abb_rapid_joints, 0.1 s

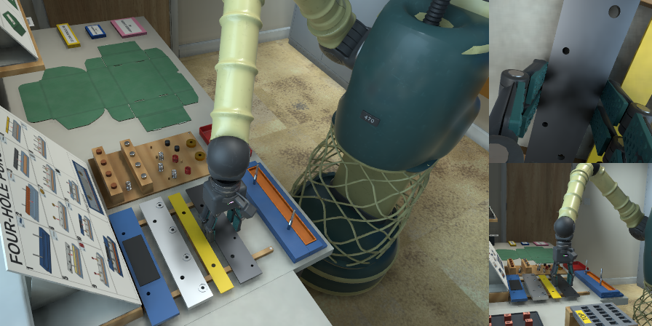R joints 134 9 29 100 -37 -47 -32, 749 -49 28, 0 0 -100, 96 -26 0, 56. Torso joints 441. Base. Camera 1132 301 756, -55 -45 -70, -70 71 11
MoveAbsJ [134.0,9.1,29.2,99.6,-37.5,-47.2,-31.6], vmax, fine, tool0;
g_MoveTo 55.7;
Set_torso [441.4];
Set_base [0.0,0.0,0.0];

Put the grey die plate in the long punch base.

MoveAbsJ [134.2,9.2,29.3,99.6,-37.3,-47.5,-31.7], vmax, fine, tool0;
g_MoveTo 44.0;
Set_base [-0.1,0.0,0.0];
